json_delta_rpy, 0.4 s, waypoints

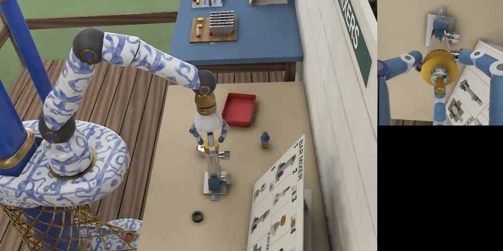R 515 118 205, 2 0 -100, 98 -20 2, 57, tips 0 -36 146, 31 19 146, -32 18 147. Base. Camera 800 -828 1227, -26 68 -68, 96 25 -11

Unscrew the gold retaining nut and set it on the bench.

{"arm": {"position": {"x": 0.1, "y": -0.3, "z": 0.5}, "rotation": {"roll": 0.8, "pitch": 0.5, "yaw": -53.0}, "thumb": {"thumb_x": 0.0, "thumb_y": 0.3, "thumb_z": -0.2}, "index": {"index_x": -0.4, "index_y": -0.7, "index_z": -0.1}, "middle": {"middle_x": 0.8, "middle_y": 0.0, "middle_z": -0.5}}, "base": {"forward": 0.1, "left": 0.1, "turn_left": 0.0}}
